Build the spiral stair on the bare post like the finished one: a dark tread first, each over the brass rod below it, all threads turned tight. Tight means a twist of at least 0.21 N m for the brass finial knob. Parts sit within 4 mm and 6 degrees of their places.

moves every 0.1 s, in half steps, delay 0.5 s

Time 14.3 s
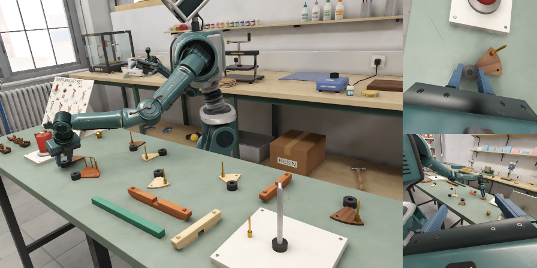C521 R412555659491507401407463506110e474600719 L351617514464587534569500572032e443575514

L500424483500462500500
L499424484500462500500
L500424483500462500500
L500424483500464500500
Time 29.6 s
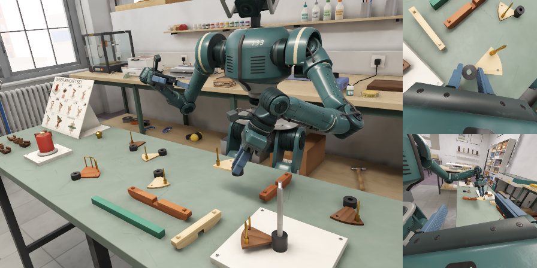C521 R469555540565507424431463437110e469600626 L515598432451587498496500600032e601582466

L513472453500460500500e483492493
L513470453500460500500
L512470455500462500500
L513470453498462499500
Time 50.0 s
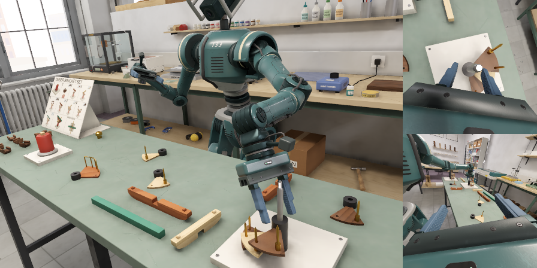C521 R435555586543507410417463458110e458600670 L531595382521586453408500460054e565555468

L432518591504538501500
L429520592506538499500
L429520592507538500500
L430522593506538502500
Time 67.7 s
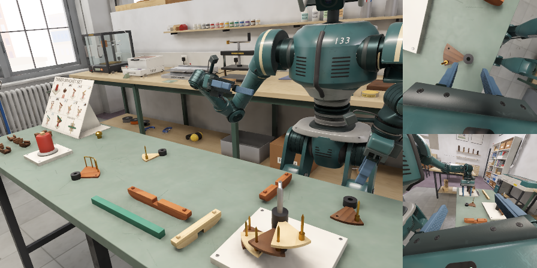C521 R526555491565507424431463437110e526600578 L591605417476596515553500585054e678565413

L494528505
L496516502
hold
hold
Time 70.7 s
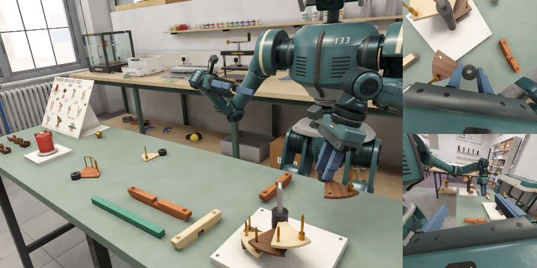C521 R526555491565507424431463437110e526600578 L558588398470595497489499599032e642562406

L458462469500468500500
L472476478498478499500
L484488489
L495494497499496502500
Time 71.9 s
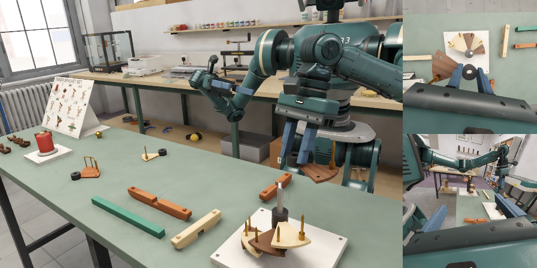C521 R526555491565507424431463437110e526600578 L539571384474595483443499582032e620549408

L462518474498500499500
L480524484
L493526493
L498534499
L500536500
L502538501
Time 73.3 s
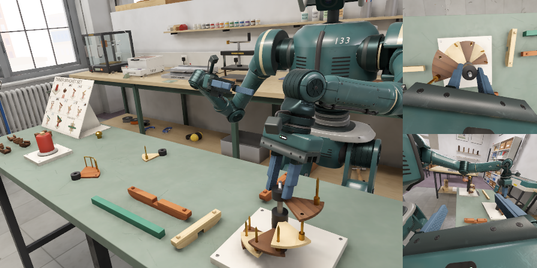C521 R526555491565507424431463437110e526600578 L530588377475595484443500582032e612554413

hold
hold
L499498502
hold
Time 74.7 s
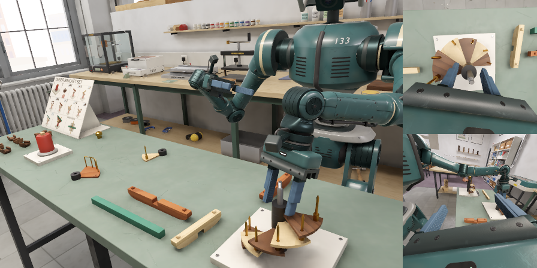C521 R526555491565507424431463437110e526600578 L531591378475595483443500582054e614554413

L489532590500540500500
L487542589502540501500
L486540587501542503500
L486540587501542503500
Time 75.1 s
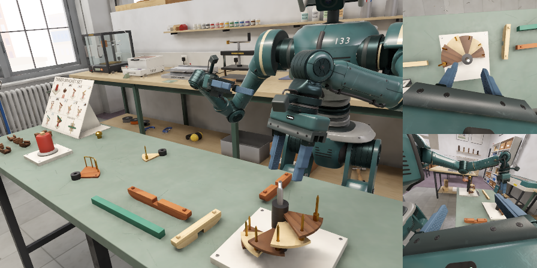C521 R526555491565507424431463437110e526600578 L535576389473595486454499589054e618552410

L486538587501540503500
L487540589502540501500e489534519
L487540589500540500500
L487540589501540503500
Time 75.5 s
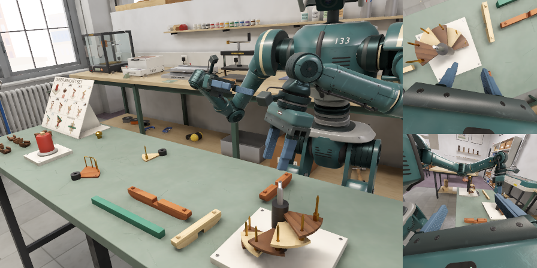C521 R526555491565507424431463437110e526600578 L532582405469595494477499597054e619558411

L488538587501540503500
L489538585502540501500
L488536584501538503500
L491530569501530503500
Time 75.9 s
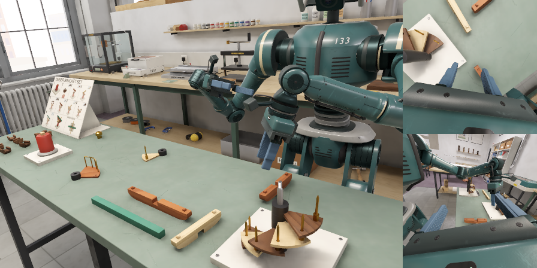C521 R526555491565507424431463437110e526600578 L529590423468595503506499600054e616565415

L493522549500522500500
L497510522500512500500
L499504509
hold
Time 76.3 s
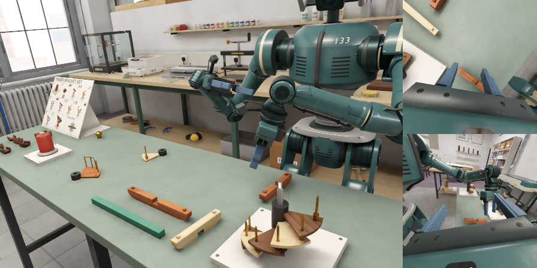C521 R526555491565507424431463437110e526600578 L526598441469594512535499594054e613569419

hold
hold
B500498499
B501494497
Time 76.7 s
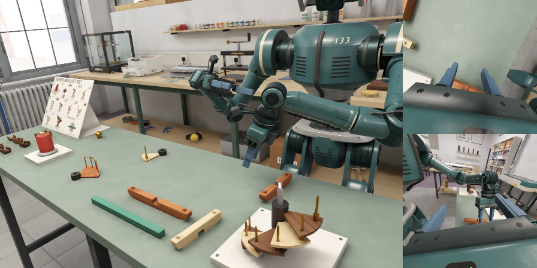C521 R526555491565507424431463437110e526600578 L525602449470594516547500588054e611571421

B501489494
B502485492
B502481490
B503477488
B503473486
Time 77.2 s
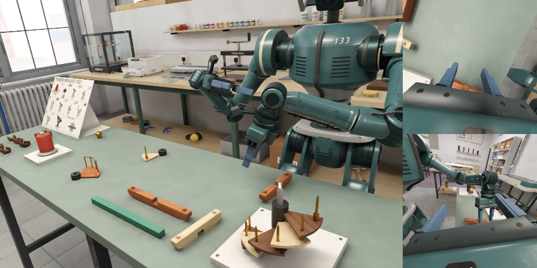C521 R525555492565507424431463438110e525600578 L524602450470594516547500588054e610571421

B504470485
B504467484
B504465482
B504463481
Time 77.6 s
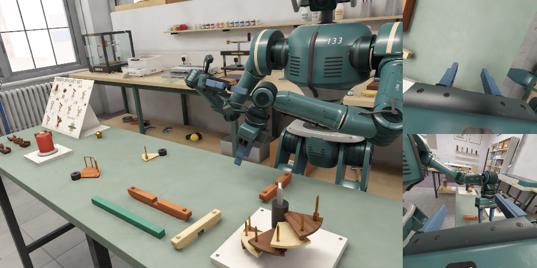C521 R519555497563507423430463439110e521600585 L517602456470594517549500587054e601571426

L500500500 B504462480
B504461479
B504460479
B505460479
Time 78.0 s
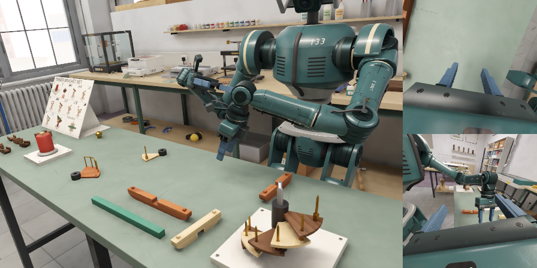C521 R507555509559507420427463442110e512600597 L503602467471594518553500585054e585571434

B505460480
B504462480
B504463481
B504466482
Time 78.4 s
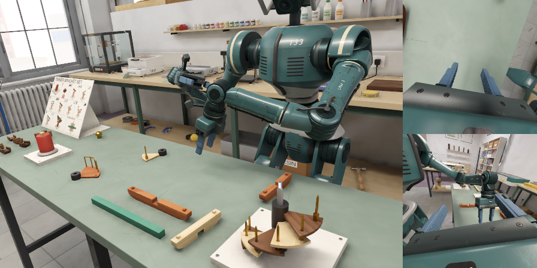C521 R493555524555507417424463447110e503600611 L487602482472594520558500581054e566571445

B504468483
B503471484
B503474486
B503477489
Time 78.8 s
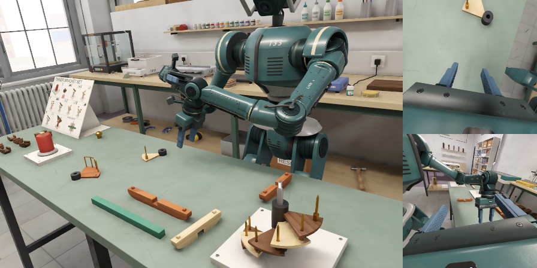C521 R479555540550507413421463451110e495600627 L471602499474594522563500578054e548571456

B502481491
B502485492
B501490494
B501495497
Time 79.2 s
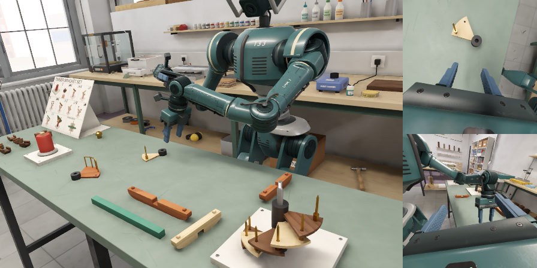C521 R469555554545507411418463455110e489600639 L459602513475594523566500575054e535571466

hold
hold
hold
hold
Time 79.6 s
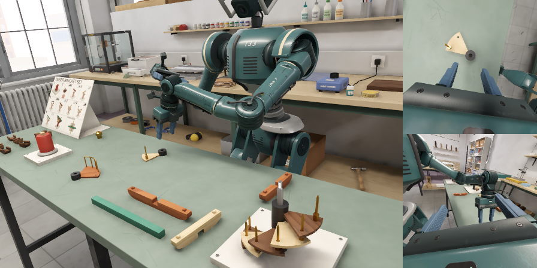C521 R464555562543507410417463458110e486600645 L452602521475594523568500573054e528571472

hold
hold
hold
hold
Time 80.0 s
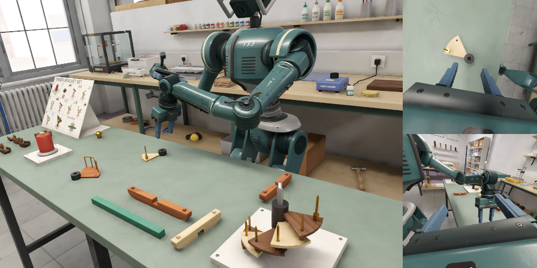C521 R463555562543507410417463458110e486600645 L452602522475594524568500573054e527571472

hold
L495520504
L489540509
L483562515500498500500
L480568518
L483562517
L486548512
L490534508
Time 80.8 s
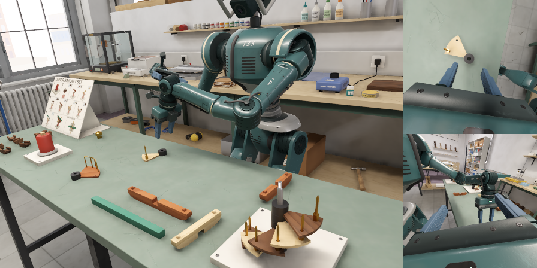C521 R463555562543507410417463458110e486600646 L451606523475594524569500573054e527572473

L493528507
L495516504
hold
L500500500
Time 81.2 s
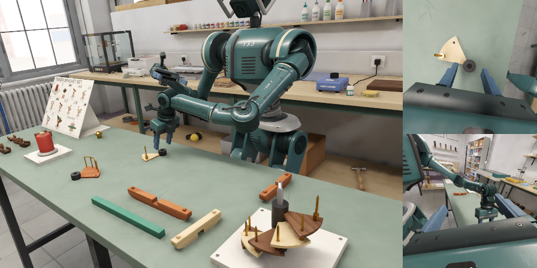C521 R463555562543507410417463458110e486600646 L447618526475594523568500573054e526576478

L500500500500500500467
L500500500
hold
hold
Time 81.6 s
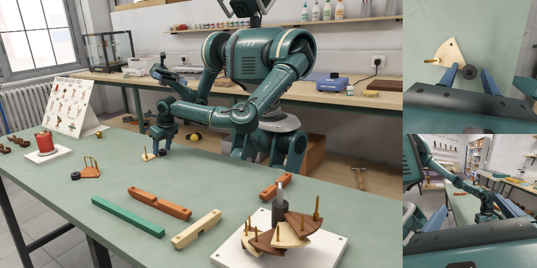C521 R463555562543507410417463458110e486600646 L446623527475594523568500573054e526577479

hold
hold
hold
hold
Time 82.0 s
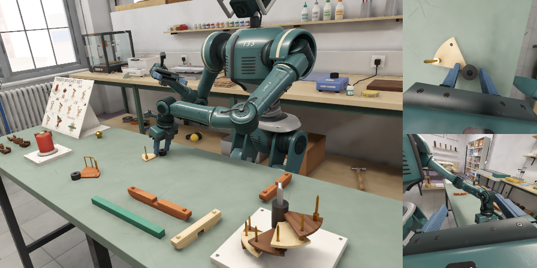C521 R463555562543507410417463458110e486600646 L446623527475594523568500573036e526577479

L500472500
L502446497500498500500
L510428475500488500500
L521430452500476500500
L527438429500466500500e532490454
L531452424500462500500
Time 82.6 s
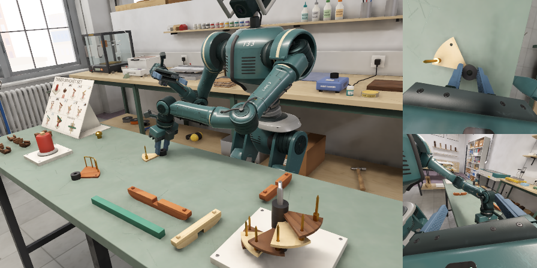C521 R463555562543507410417463458110e486600646 L446621527475594523568500573032e526577479

L533458421501460498500
L533460421501460498500
L533458421500460500500
L533458421500460500500
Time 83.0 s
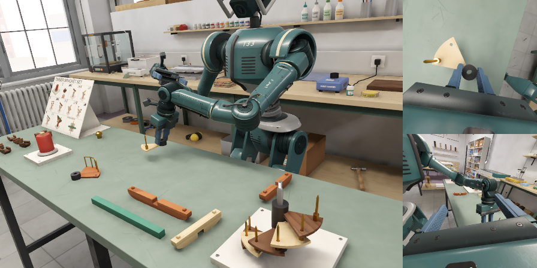C521 R463555562543507410417463458110e486600645 L450607518471594519556500583032e529572472

L533458421498460499500
L533458421498460499500
L533458421500460500500
L535460422500460500500
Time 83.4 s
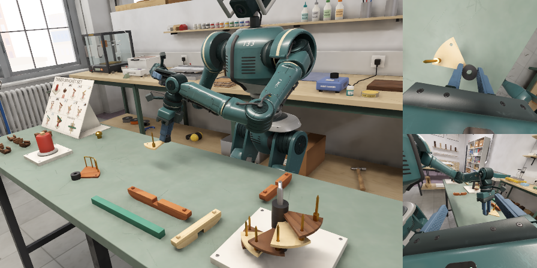C521 R463555562543507410417463458110e486600646 L457598502467594511530500595032e537571463

L536462420501460498500
L536464420500460500500
L538466421500460500500
L540468421498460499500e542468471
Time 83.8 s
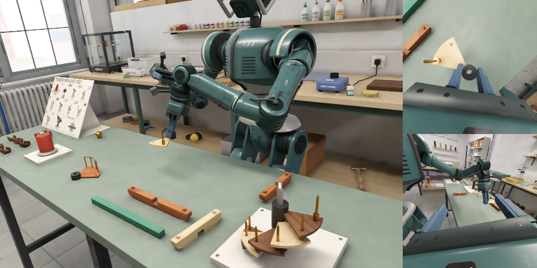C521 R463555562543507410417463458110e486600646 L464589485465594501501500600032e545567456

L542470419498460499500e541466473
L543474420500460500500e544464475
L545478422501460498500e548464477
L546478420500460500500e544470482
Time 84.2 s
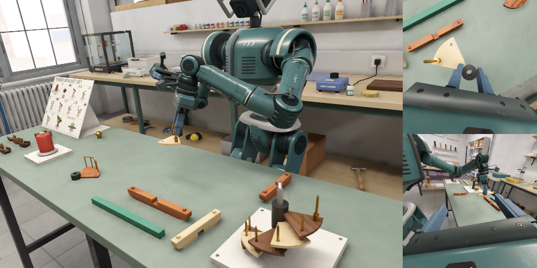C521 R463555562543507410417463458110e486600646 L472581469466594491473499596032e553563450

L546482423500460500500e541480487
L548484421500458500500
L550486421498460499500
L552490422498460499500
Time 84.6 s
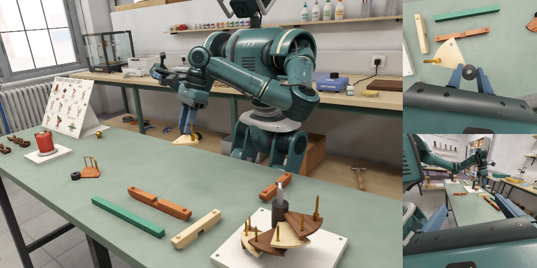C521 R463555562543507410417463458110e486600646 L482575451471594481443499582032e562556445

L552492422500460500500
L555494421500460500500
L556498422500460500500
L556498422500460500500
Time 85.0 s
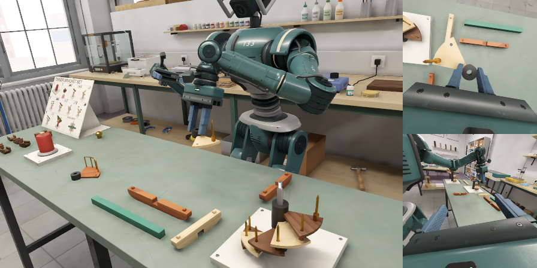C521 R463555562543507410417463458110e486600646 L491572436477594474424499565032e571552442

L556498422498460499500
L556498422498460499500
L556500422498460499500
L558500423500460500500
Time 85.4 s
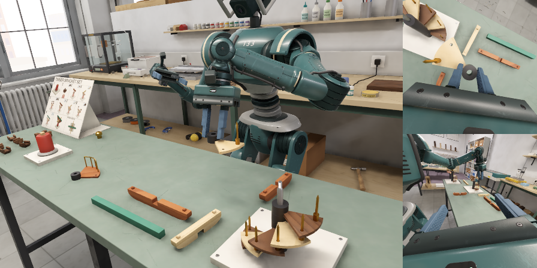C521 R463555562543507410417463458110e486600646 L503571420485594469409499541032e579550442

L558500423499460502500
L555498428499462502500
L544498440498468499500
L531500458498478499500
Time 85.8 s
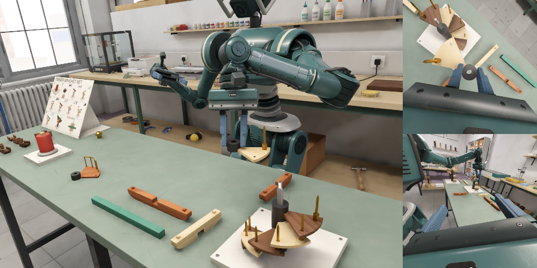C521 R463555562543507410417463458110e486600646 L516571402496594465400500510032e584549441

L515500479498488499500
hold
hold
hold
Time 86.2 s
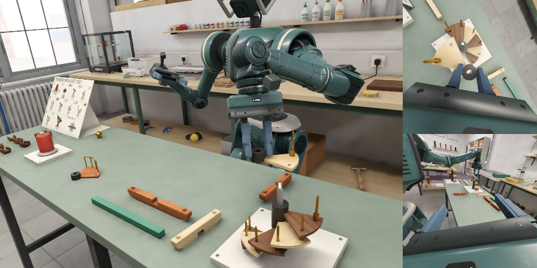C521 R463555562543507410417463458110e486600646 L527570389505594465401499484032e585547441

L500500500
hold
hold
hold
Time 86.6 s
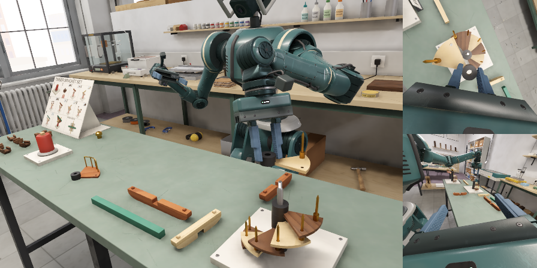C521 R463555562543507410417463458110e486600646 L528570387506594465402499481032e585547441

L510504478502500501500
L521510456
L524516448
L517520458500498500500
L509522477
L503526492
L500532500
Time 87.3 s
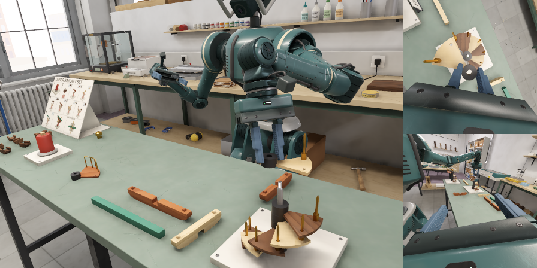C521 R463555562543507410417463458110e486600646 L530571383505594466402499481032e585546441

L502536501
L500544500
L499550502500502500500
L499546502
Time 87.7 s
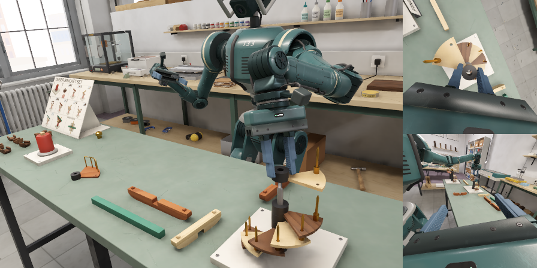C521 R463555562543507410417463458110e486600646 L532576377506594466402499480032e584547441

L500532500
L500516500
L500504500500500500518
hold
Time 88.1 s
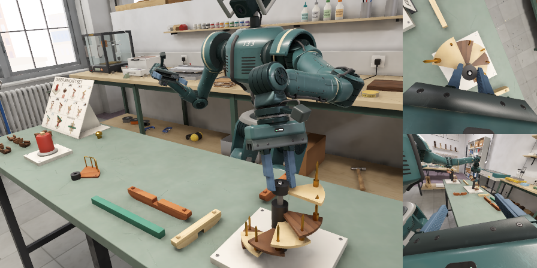C521 R463555562543507410417463458110e486600646 L532585377506594466402499481032e586550442

L500498500
hold
hold
hold
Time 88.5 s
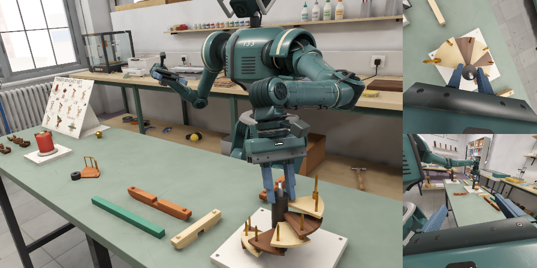C521 R463555562543507410417463458110e486600646 L532589377506594466402499481037e587551442

L499474509500500500504
L495448521
L483428535
L469432544500498500500
L445476547500496500500
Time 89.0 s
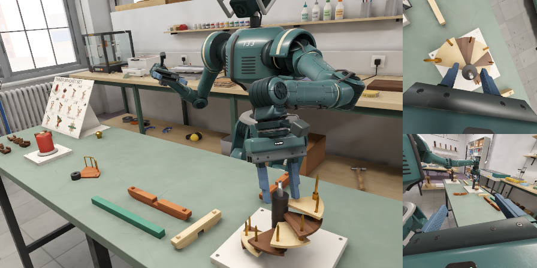C521 R463555562543507410417463458110e486600646 L532589378506594466402499481050e587551442

L424526547500494500500
L413560544498492499500
L411564543498492499500
L414564543498494499500
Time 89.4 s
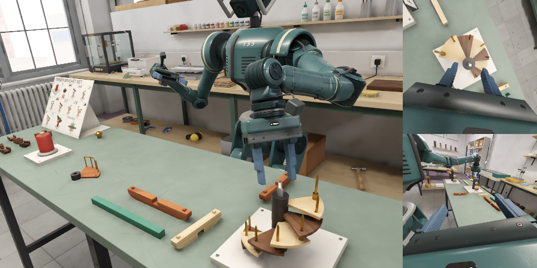C521 R463555562543507410417463458110e486600646 L529576384505594466402499481054e586548441

L413562542500494500500
L413562542500494500500
L415560541498494499500
L433548534498494499500
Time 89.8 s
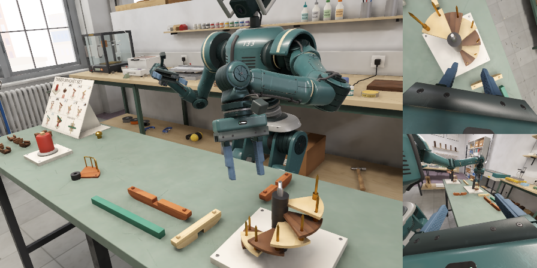C521 R463555562543507410417463458110e486600645 L512585393508593465403499476054e574553442

L454534524
L478516511
L492506504
hold
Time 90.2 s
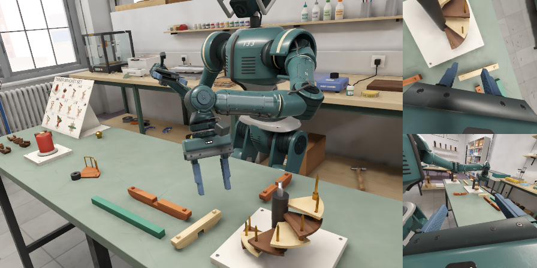C521 R463555562543507410417463458110e486600646 L494598401510593465404500472054e558558447

hold
L500500500 B501498497
B503493488
B506484474
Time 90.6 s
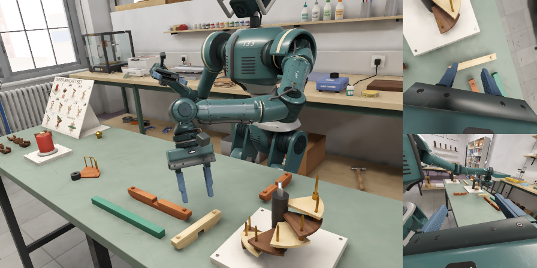C521 R463555562543507410417463458110e486600646 L488602404511593465405500470054e552560449

B509476461
B511470452
B512467448
B511467448
B510470452
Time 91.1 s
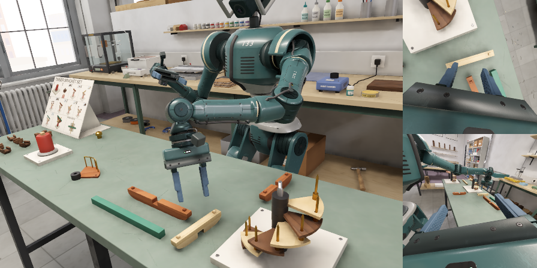C521 R461555567540507409416463460110e486600650 L480603408509593465404500473054e546560451

B509476461
B507483472
B504492485
B503495490
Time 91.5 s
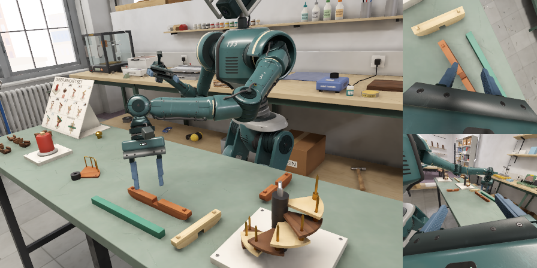C521 R450555589526507404411463473110e487600667 L446602429504593464401500487054e517560462

B507491482
B513482465
B518473450
B521468442
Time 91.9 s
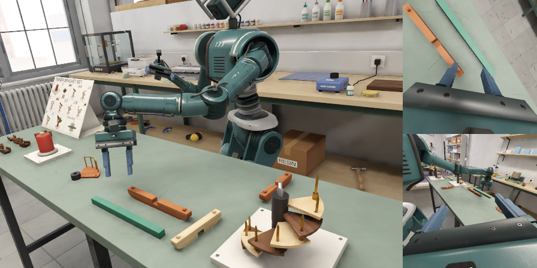C521 R444556604517507402409463481110e489600678 L426602445501593463400500496054e501560471

B522467441
B521471445
B517477456
B511485471
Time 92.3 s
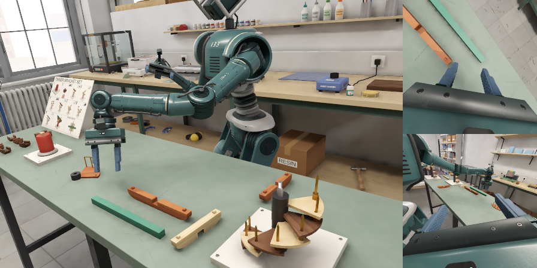C521 R440555615509507401408463489110e490600686 L409603459498593464400500505054e484560479

B504493488
hold
hold
hold
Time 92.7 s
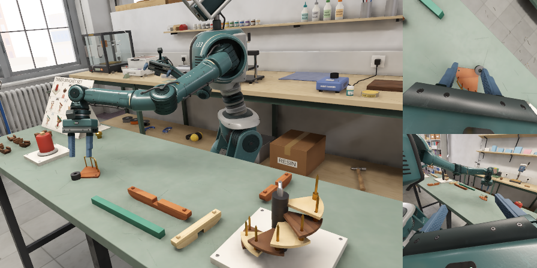C521 R433556640493507400407463504110e494600701 L378602490493593464402500521054e456560497

hold
hold
hold
hold
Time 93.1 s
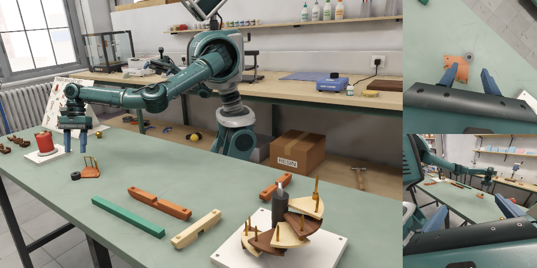C521 R434555643491507401407463505110e495600703 L375602494492593464403500522054e453560500

hold
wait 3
L498518492
L495540482
L495560472500498500500
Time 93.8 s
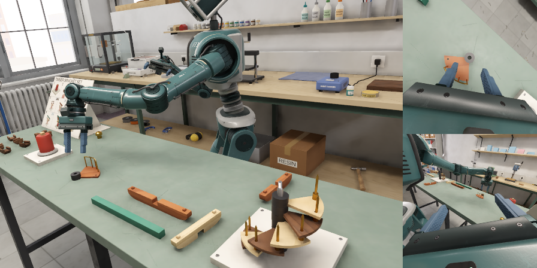C521 R433555643491507401407463506110e495600703 L375602494492593464403500523054e453560500

L493566471500498500500
L495560475
L495548479
L496536485
L498528489
L499516494
